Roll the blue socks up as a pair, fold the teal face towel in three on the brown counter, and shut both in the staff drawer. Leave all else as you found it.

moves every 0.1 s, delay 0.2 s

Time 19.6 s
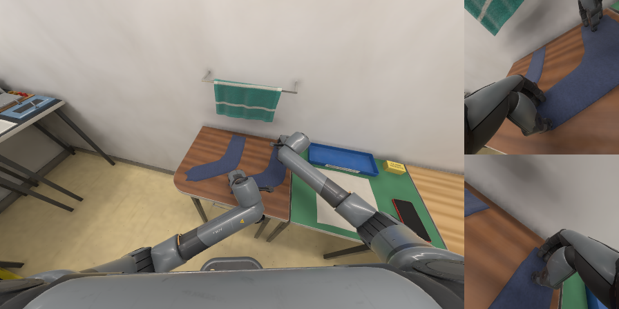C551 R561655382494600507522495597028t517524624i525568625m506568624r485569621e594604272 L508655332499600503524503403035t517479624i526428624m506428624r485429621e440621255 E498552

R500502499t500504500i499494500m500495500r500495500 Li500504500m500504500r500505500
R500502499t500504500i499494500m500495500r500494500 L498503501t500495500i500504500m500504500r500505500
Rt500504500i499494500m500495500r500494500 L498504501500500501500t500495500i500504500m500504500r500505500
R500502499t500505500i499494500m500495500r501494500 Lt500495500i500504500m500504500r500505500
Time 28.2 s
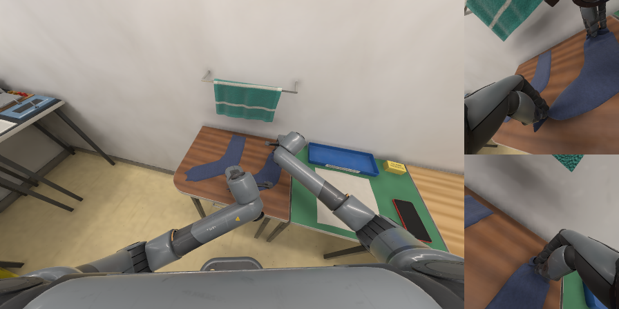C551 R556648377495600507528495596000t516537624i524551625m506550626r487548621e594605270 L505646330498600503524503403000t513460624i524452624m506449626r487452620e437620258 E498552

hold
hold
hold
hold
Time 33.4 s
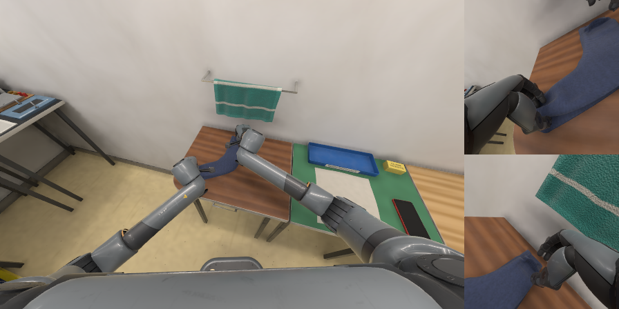C551 R509639384491596527489473596039t517519624i526574625m506575625r485575621e578607282 L454655348498600504530504405028t517476624i526431624m506431624r485431621e410614248 E498552

R509498482499490498500 L473503492
R509498482499489498500 L473503492
R510498482499489498500 L473503492e484490486
R509498482499490498500 L475502492499501500500t500502500i500497500m500497501r500497500e483489488
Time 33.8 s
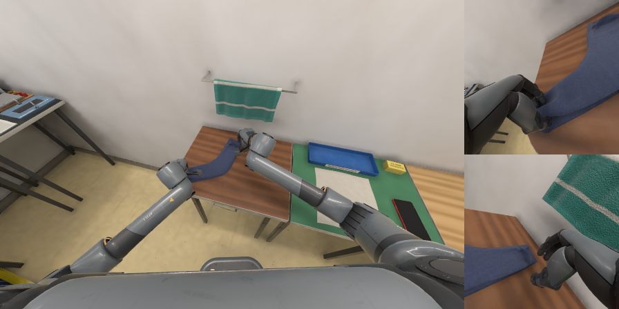C551 R513638376491597524473474593039t517519624i526575625m506575625r485575621e588605278 L443655345498600504530504405028t517476624i525431625m506431624r485431621e404611242 E498552

R506498484499491498500 L482494495497507499500t500509500i501490500m500490501r499492500
R504499486499493499500e517490495 L490486498495513499500t500503500i501495500m500495501r500498500
R504500486500494500500 L494485500495516498500t500506500i501492500m500492500r500495500
R504500485501493501500 L496489500496517497500t500508500i501492499m500492499r499491500
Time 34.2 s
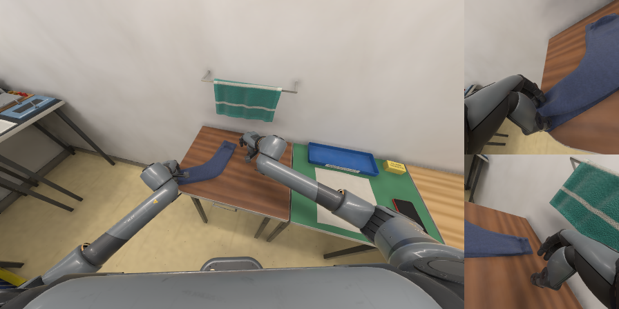C551 R517637368490597522460476588039t517519624i526575625m506575625r485575621e597600274 L436652343500600500520500402040t517481624i526425625m506424625r485426621e396605239 E498552

R504499483501493501500 L496493499496517496500t500514500i501488500m500488499r499486500
R504499483501494501500 L495495499496517496500
R504499484501494501500 L494495499496517496500t500507500
R504499484501494501500 L494495500496517496500
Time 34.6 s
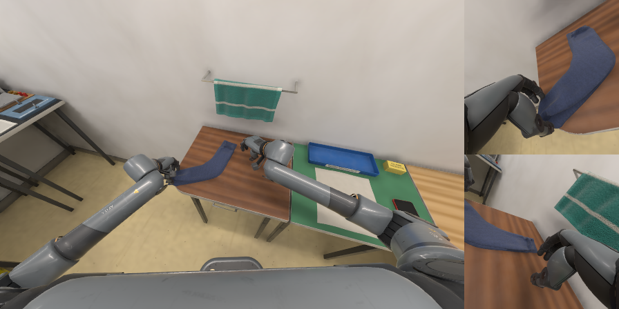C551 R518637361487596523451473583039t517519624i526575625m506575625r485575621e603598269 L434648342504600493493494400062t517492624i527414625m506414624r484414621e388597241 E498552

R504499484501494501500 L495496500495517496500r500499500
R504500484501494501500 L495496500495516496500
R504499485501494501500 L495496499497516496500
R504499486501494500500 L495496499498516496500
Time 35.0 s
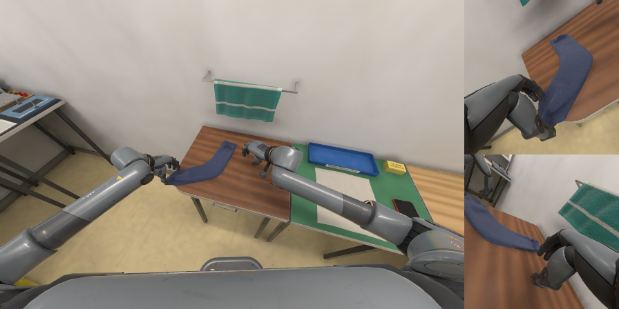C551 R520637354483596523444471578039t517519624i526575625m506575625r485575621e609594264 L432646342506599485467488406066t517495624i527412625m506412624r484412621e382588245 E498552

R503499488500495500500 L495497498499515495500
R502500489500496501500 L496498499501514494500
R502500491501496501500 L495500498503513494500
R502500492 L494500498505512493500
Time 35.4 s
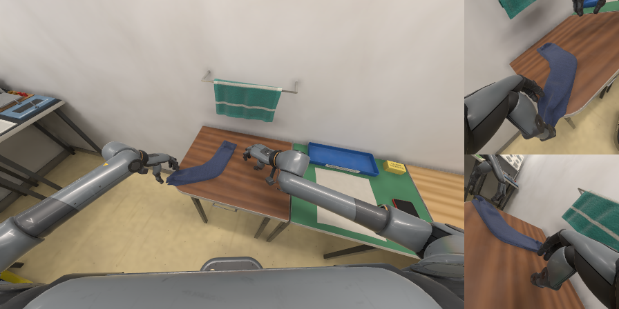C551 R521636348480595523439470573039t517519624i526575625m506575625r485575621e613591261 L430645341510598483445491417066t517495624i527412625m506412624r484412621e380583247 E498552

R501500494500498500500 L495501497506511492500
R501500496500498500500 L494502497508510491500
L494503497510510490500
L494503496511509490500
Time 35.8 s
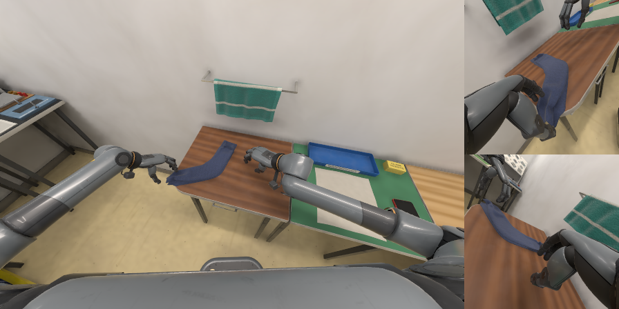C551 R522636345479595523436469570039t517519624i526575625m506575625r485575621e615589260 L428645340519598490432506427066t517495624i527412625m506412624r484412621e380583244 E498552

L494503496511508490500
L494504497511508490500
L494504497511509490500
L494505497511509490500
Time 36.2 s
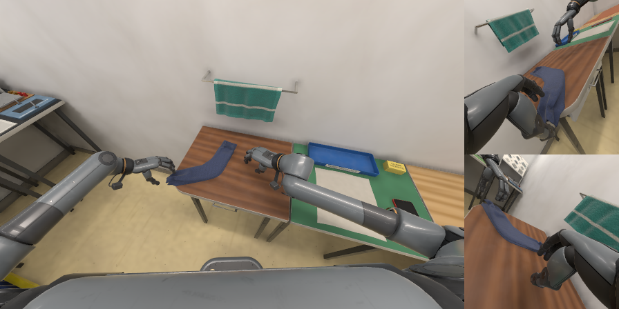C551 R522636345479595523436469570039t517519624i526575625m506575625r485575621e615589260 L426647339534594503426529440066t517495624i527412625m506412624r484412621e382589240 E498552

L494505497512508489500
L495504497512508489500
L495504497511509490500
L494504497511509490500
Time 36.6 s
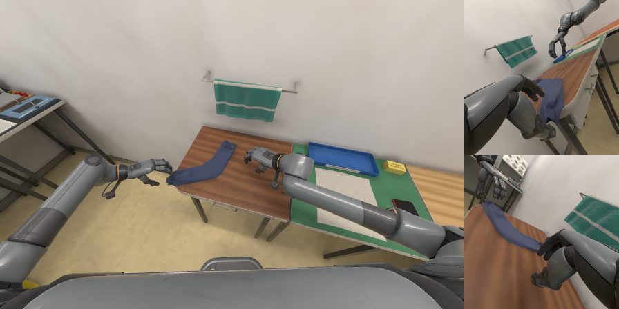C551 R522636345479595523436469570039t517519624i526575625m506575625r485575621e615589260 L424648338550586514425551457066t517495624i527412625m506412624r484412621e388597239 E498552

L494505498511508489500
L495505498510508490500
L497503499506505494500
hold
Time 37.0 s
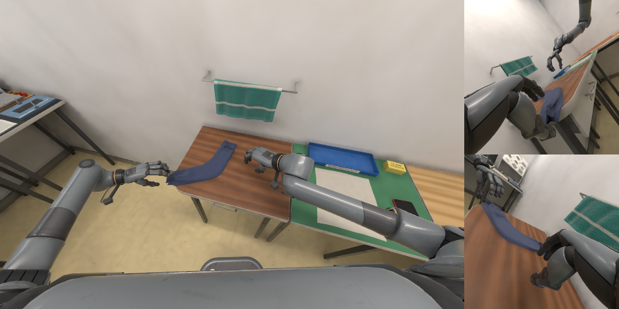C551 R522636345479595523436469570039t517519624i526575625m506575625r485575621e615589259 L422650337565573521431568476066t517495624i527412625m506412624r484412621e393602245 E498552

hold
L500499499500500501500
hold
L500500500
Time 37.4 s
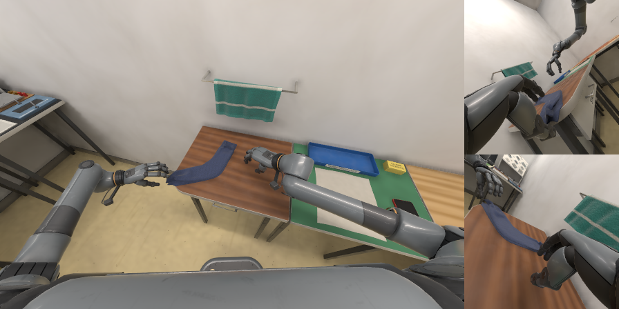C551 R522636345479595523436469570039t517519624i526575625m506575625r485575621e615589260 L421650337566572521431569478066t517495624i527412625m506412624r484412621e394602246 E498552

L500502501500500499500
L500510501502501493500
L500518501504502488500
L502521501504502486500
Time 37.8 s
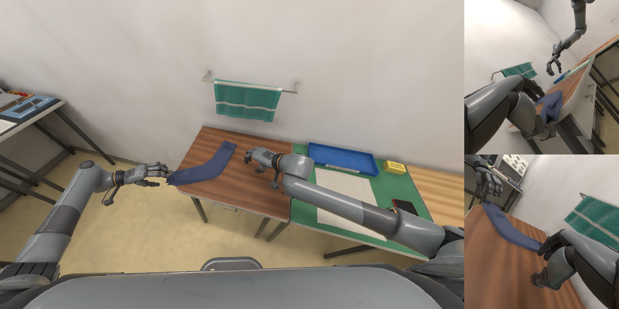C551 R522636345479595523436469570039t517519624i526575625m506575625r485575621e615589260 L421651338569569522434572480066t517495624i527412625m506412624r484412621e395604249 E498552

L505519502504502487500
L511513503503501490500
L516508503501500493500
L518505504501500495500
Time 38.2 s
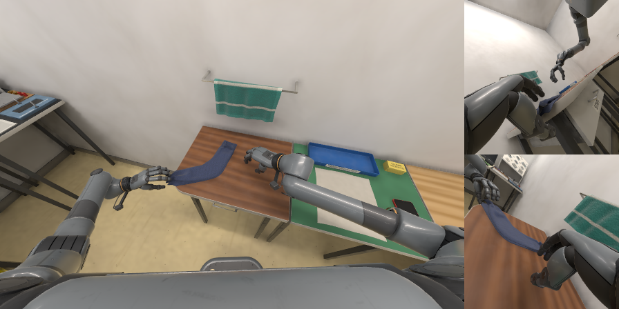C551 R522636345479595523436469570039t517519624i526575625m506575625r485575621e615589259 L424658339582553523449585486066t517495624i527412625m506412624r484412621e404605263 E498552

L517502505501500496500t500498500i500501500m500503500r500503500
L510497504500500500500t500495500i500503500m500505500r500505500
L502493501499500503500r500505500
L499491499499500504500t500496500i500504500m500505500r500505500
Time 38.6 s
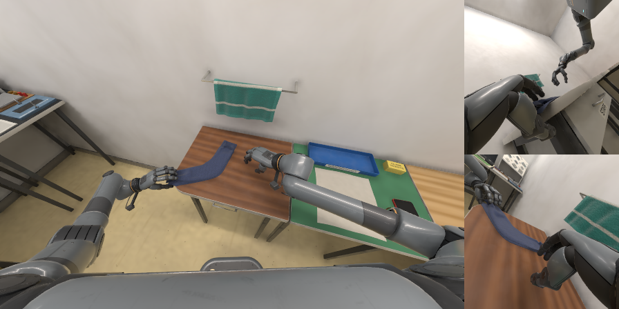C551 R522637345479595523436469570039t517519624i526575625m506575625r485575621e615589259 L431659341584548524454588487063t517493624i527413625m506414624r484414621e407607265 E498552

L499492499499500504500t500496500i500504500m500505500r500505500e490499485
L499493499499500505500t500496500i500504500m500505500r500505500
L499494500499500505500t500496500i500504500m500505500r500505500
L499496499498500504500t500496500i500505500m500505500r500505500
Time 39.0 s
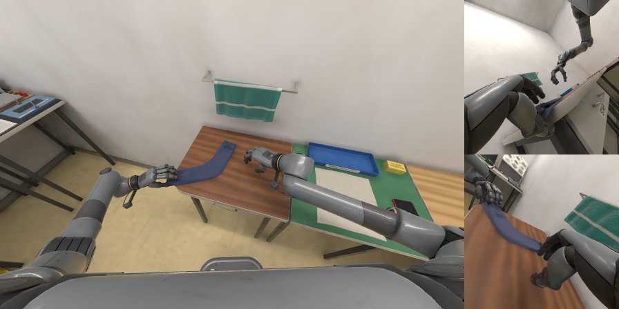C551 R522636345479595523436469570039t517519624i526575625m506575625r485575621e615588260 L430656340581554523447584486053t517488624i527418625m506420624r484420621e403607258 E498552

L499497499499500504500t500496500i500505500m500505500r500505500
L499498500499500505500t500496500i500505500m500505500r500505500
L499498500499500505500t500496500i499506500m500505500r500505500
L499499500498500505500t500496500i499506500m500505500r500505500
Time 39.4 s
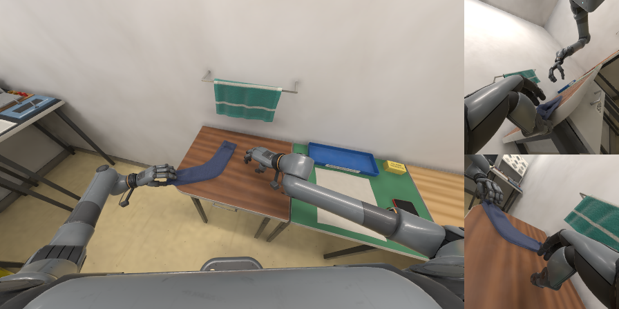C551 R522636345479595523436469570039t517519624i526575625m506575625r485575621e615588260 L430654340577560522442580484042t517484624i526424625m506426624r485426621e401606255 E498552

L499499500498500505500t500495500i499506500m500505500r500504500
L499498500499500505500t500495500i499506500m500505500r500504500
L499499499499500505500t500495500i499507500m500505500r500504500
L499500499499500505500t500495500i499507500m500505500r500504500
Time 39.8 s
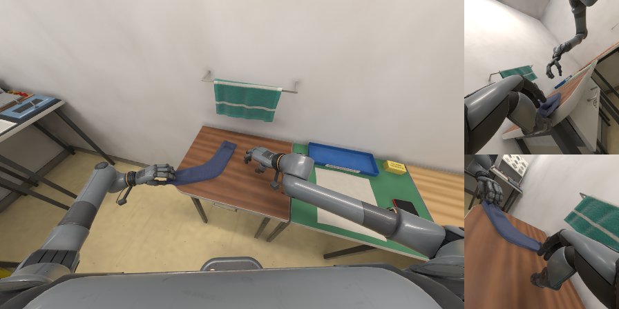C551 R522636345479595523436469570039t517519624i526575625m506575625r485575621e615588260 L429654340572567520436574482031t517479624i526431625m506433624r486432621e398605252 E498552

L499500500499500505500t500495500i499507500m500505500r500504500
L499499500499500505500t500495500i499507500m500505500r500504500
L500500500498500505500t500495500i499507499m500505500r500504500
L500500500498500505500t500494500i499507499m500505500r500504500
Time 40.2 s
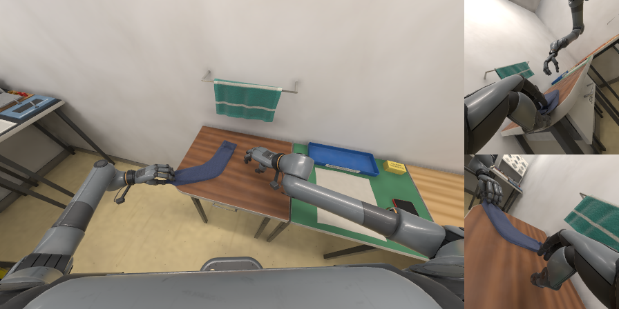C551 R522636345479595523436469570039t517519624i526575625m506575625r485575621e615588260 L429654340566572519430569481018t517473624i525439625m506438625r486437621e397604250 E498552

L500500500499500505500t500494500i499507500m500505500r500504500
L499501499499500505500t500494500m500505500r500505500
L499501499499500505500t500494500i499506500m500506500r500505500
L500500500499500505500t500494500i499506499m500506500r500505500
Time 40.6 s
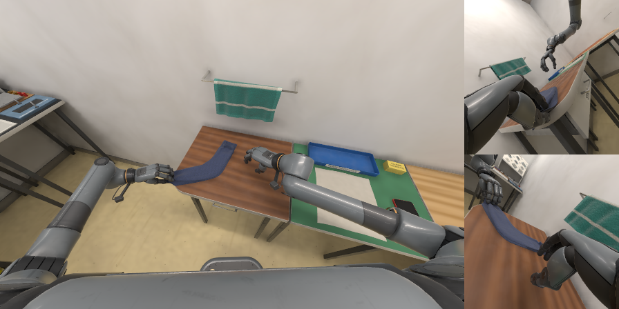C551 R522636345479595523436469570039t517519624i526575625m506575625r485575621e615588260 L428655340560578517425563479005t517467624i524447626m506444625r486442621e395603249 E498552

L500499501498500506500t500493499m500506499r500505500
L503495501497500511500t500492499m500507499r500505500
L506490502496500516500t501488497i499507498m500505498r501506500e484483495
L508486502495500518500t503473489i499516493m500508495
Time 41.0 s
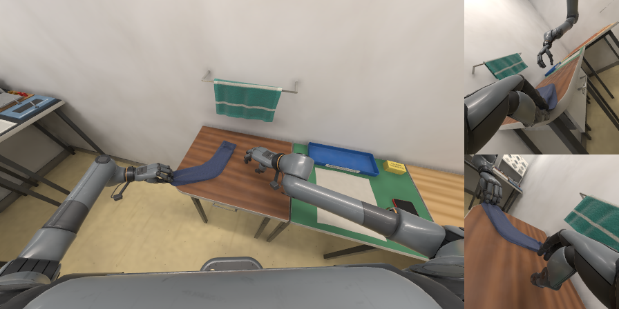C551 R522636345479595523436469570039t517519624i526575625m506575625r485575621e615588260 L429654340551585515418553477000t516464625i524448625m506448626r487448621e392601247 E498552

L508485502495500518500t506460479i498525488m500513492
L509486502495500518500t507457476i498527486m500514492
L509487503495500518500r500501500
L509488503495500518500
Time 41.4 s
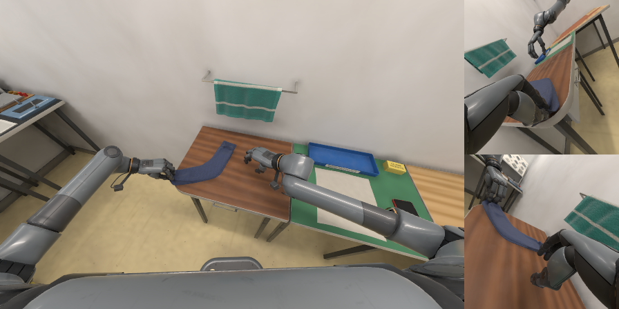C551 R522637345479595523436469570039t517519624i526575625m506575625r485575621e615589260 L431649340526596507407527474000t516462624i524449625m506448625r487452621e385592248 E498552

L509489503495500518500
L509491503495500518500
L510492503495500518500
L510492503496500518500
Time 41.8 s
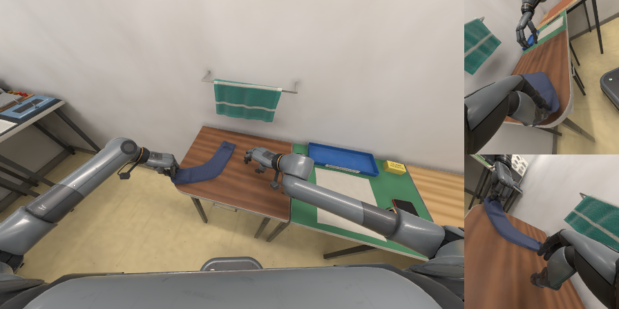C551 R522637345479595523436469570039t517519624i526575625m506575625r485575621e615589260 L434644341498600500404498473000t516462624i524449625m506448625r487453621e383586255 E498552

L510492503495500518500
L511494503495500518500
L513497503495500518500
L517502504495500518500
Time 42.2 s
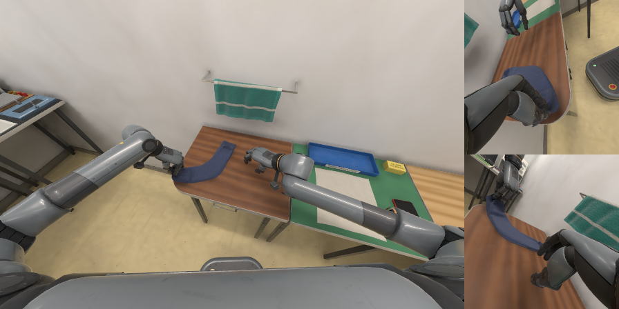C551 R522637345479595523436469570039t517519624i526575625m506575625r485575621e615589260 L438641343471595492408470474000t515462624i524449625m506448625r487453621e386584265 E498552

L519506505495500517500
L521509506496501513500
L522513506498501508500
L521516505501500500500
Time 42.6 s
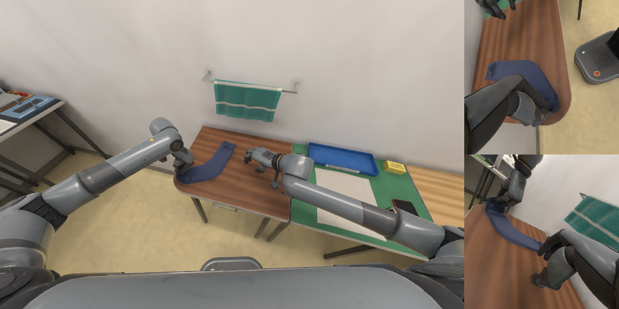C551 R522637345479595523436469570039t517519624i526575625m506575625r485575621e615589259 L445643344449585486418447478000t515462624i524449625m506448625r487453621e395586278 E498552

L518517504502500493500
L512516502504500487500
L507513501505500484500t507459477m500514492
L503506501504500485500t505470485i499517492m500507495r500495500
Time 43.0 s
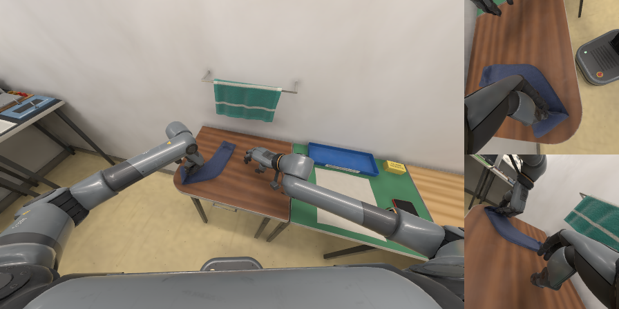C551 R522637345479595523436469570039t517519624i526575625m506575625r485575621e614589259 L453650346455589488415454476000t515462624i524449625m506448625r487453621e399590279 E498552

L501501501504500487500t503492496i500499498m500495498r499487501
L500499500504500488500t502509500i501487500m500487500r499484500
L500499500503500489500t502512500i502483501m500487500r499489500
L500499500503500489500t501515501i501485499m500489500r499492500
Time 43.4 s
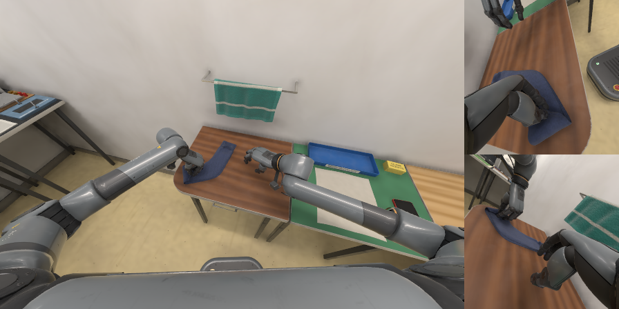C551 R522637345479595523436469570039t517519624i526575625m506575625r485575621e615589259 L455652347474596494407474474000t516461623i524445625m506443624r486442621e395592272 E498552

L500499500503500489500t500508500i501494499m500496499
L500499500503500489500t500502500i500500499m500499500r500497500
L501499500503500490500t500502500i500499500m500498500r500496500
L506497502502500493500t500507500i501494500m500493500r499491500
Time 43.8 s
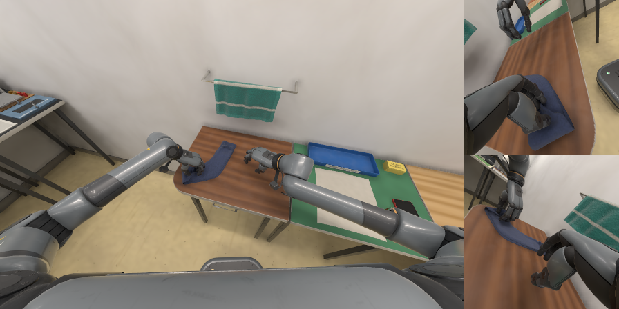C551 R522637345479595523436469570039t517519624i526575625m506575625r485575621e615589260 L456652347491600498404491473025t517474623i525432624m506433624r486434621e393593267 E498552

L511493503501500495500t500508500i501492500m500492500r499491500
L511488503501500496500
L506485502501500497500
L494484498501500496500
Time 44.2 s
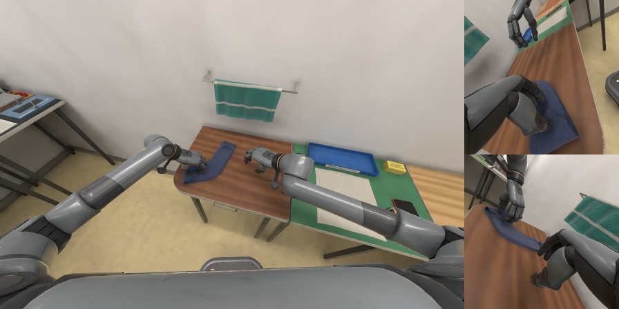C551 R522637345479595523436469570039t517519624i526575625m506575625r485575621e615589259 L459649348500600501404500473039t517480623i526425624m506426624r485425621e393594266 E498552

L482484495501500494500
L469487491502500492500
L463491489502500492500
L475496493501500495500
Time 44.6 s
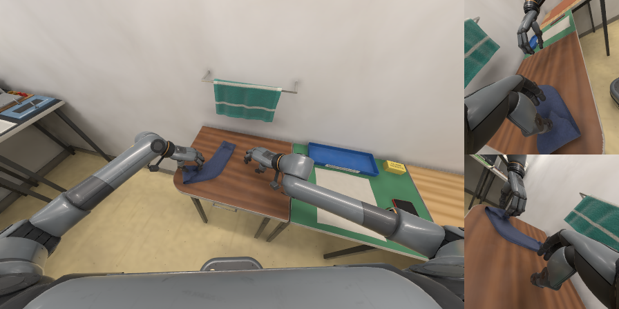C551 R522637345479595523436469570039t517519624i526575625m506575625r485575621e615589259 L453642346509600503404509474040t517481623i526425624m506425624r485425621e388591260 E498552

L491499498
hold
hold
hold
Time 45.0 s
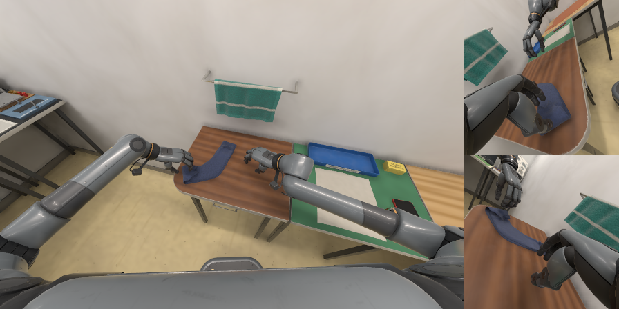C551 R522637345479595523436469570039t517519624i526575625m506575625r485575621e615589259 L446641345513599504405514474040t517481623i526425624m506425624r485425621e386590256 E498552

hold
hold
hold
hold
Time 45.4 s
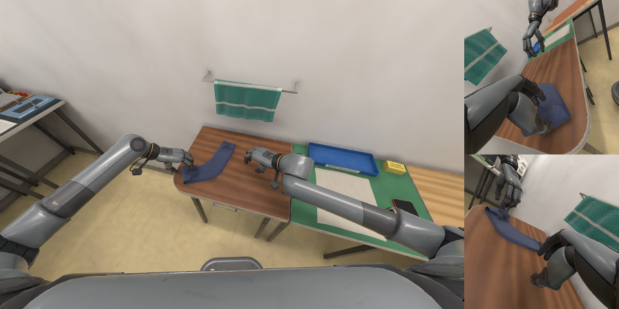C551 R522637345479595523436469570039t517519624i526575625m506575625r485575621e615589260 L446641345513599504404514474040t517481623i526425624m506425624r485425621e386590256 E498552

hold
L496516502501501495500
L492531504502501492500
L494533502502501494500
L498525501t500497500i500502500m500502500r500503500
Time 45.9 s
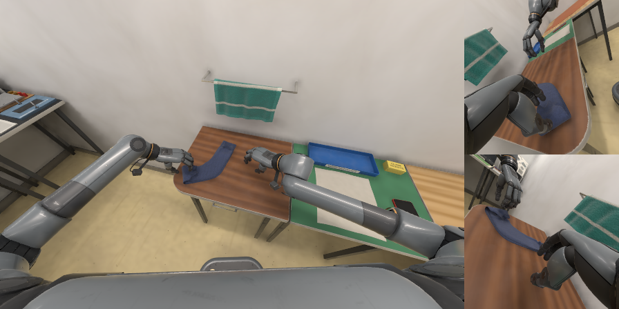C551 R522637345479595523436469570039t517519624i526575625m506575625r485575621e614589260 L445646345518598505405518475040t517481623i526425624m506425624r485425621e388593256 E498552

L501513500t500495500i500504500m500505500r500506500
L502503500500500499500t500495500
L502503500t500496500i500504500m500505500r500506500
L502503500500500499500t500496500i500504500m500505500r501506500
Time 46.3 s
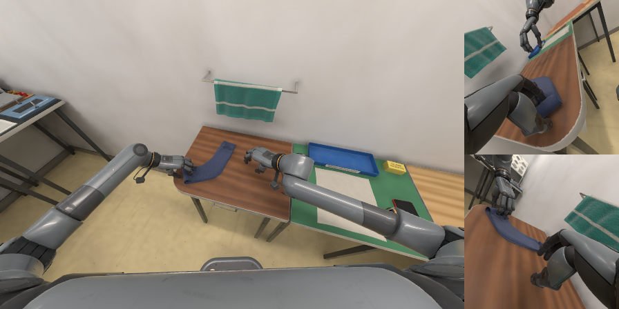C551 R522637345479595523436469570039t517519624i526575625m506575625r485575621e615589260 L445654346521597506406522476035t517479623i526427624m506428624r485428621e390596256 E498552

L502503500500500499500i500504500m500505500r501506500
L502503500500500498500t500497500i500504500m500505500r501506500
L503503500t500497500i500504500m500505500r501506500
L503503500500500498500t500496500i500504500m500505500r501506500
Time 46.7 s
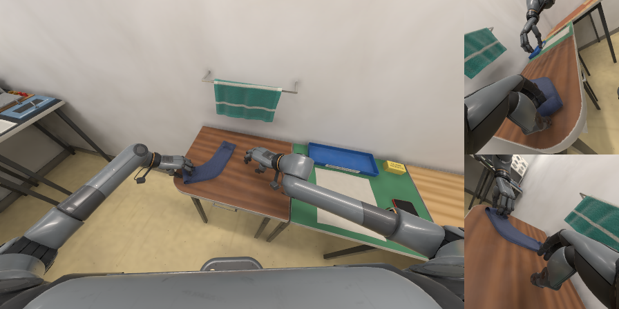C551 R522637345479595523436469570039t517519624i526575625m506575625r485575621e615589260 L445654346523597506406524476027t517475623i525431624m506433625r486435621e391596256 E498552

Li500504500m500505500r501506499
L502504500500500499500t500496500i500504500m500505500r501506499
L502504500501500498500t500496500i500504500m500505500r501506500
L502504500t500496500i500504500m500506499
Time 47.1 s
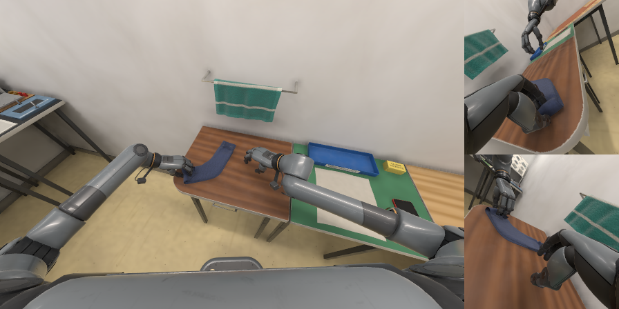C551 R522637345479595523436469570039t517519624i526575625m506575625r485575621e615589260 L446654347525597507407526476019t517472623i525436624m506438625r486442621e391597256 E498552

L502504500500500499500t500496500i500504500m500506499r500505500
Lt500496500i500505500m500506499r501506499
L502504500500500498500t500495500i500505500m500505500
Lt500495500i499506500m500501500
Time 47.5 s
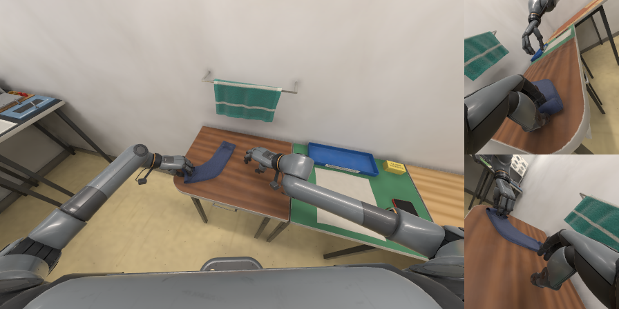C551 R522637345479595523436469570039t517519624i526575625m506575625r485575621e615589260 L447654347527596508407528476011t516469623i525440625m506443625r487448621e392598256 E498552

L501504500t501494500i499506500r500502500
L502504500t501499499i499507499
L503501500497498506500i499508499
L503498500495497513500t501496499i500506498
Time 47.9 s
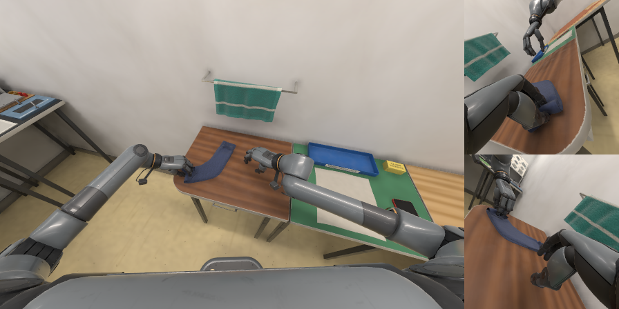C551 R522636345479595523436469570039t517519624i526575625m506575625r485575621e615589260 L448654347529595509408530476007t516467624i524443626m506444625r487451621e392598256 E498552

L503494501494496516500t502480495i499511496m500505498
L503492501494496517500t504465487i499518491m500509496
L502492501495496517500t507457478i498524487m500512494
L503491501495496517500m500513494
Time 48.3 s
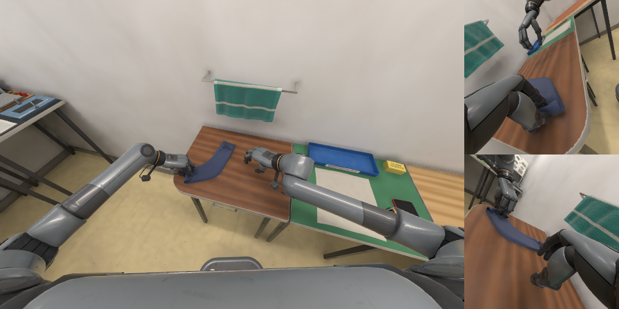C551 R522637345479595523436469570039t517519624i526575625m506575625r485575621e615589259 L448652347510599502405510471004t516466624i524447625m506444625r487452621e390594260 E498552

L503491501495496517500i498525487
L502492501494497516500t507459478
L503494501494497516500i498526487m500513493
L503495501494497516500
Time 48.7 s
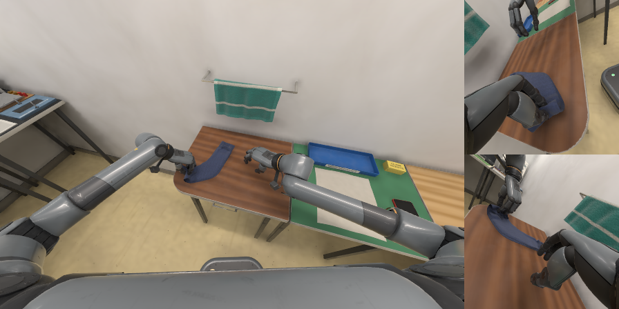C551 R522637345479595523436469570039t517519624i526575625m506575625r485575621e615589260 L449649347485599494408483465002t516464624i524447625m506445625r487452621e391590267 E498552

L503497501493497516500
L502498501492497516500t507458477
L502499501492497516500
L502499501493497516500
